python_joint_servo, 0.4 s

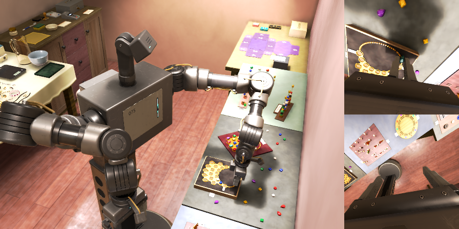R joints -25 140 34 112 -69 39 146, 447 -382 404, 0 0 -100, 0 -100 0, 110. L joints 93 34 -120 109 -61 -2 13, 457 246 65, -7 -5 -100, 51 -86 0, 13. Torso joints 831. Camera 898 -715 1206, -52 61 -60, 75 66 0
right.servo_j([-0.437, 2.442, 0.600, 1.959, -1.199, 0.687, 2.549])
right.gripper.move(0.110)
left.servo_j([1.629, 0.595, -2.092, 1.904, -1.068, -0.030, 0.230])
left.gripper.move(0.013)
torso.move(0.831)

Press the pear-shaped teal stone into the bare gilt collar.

right.servo_j([-0.438, 2.441, 0.600, 1.959, -1.199, 0.686, 2.548])
left.servo_j([1.611, 0.646, -2.120, 2.297, -1.095, -0.236, 0.523])
left.gripper.move(0.000)
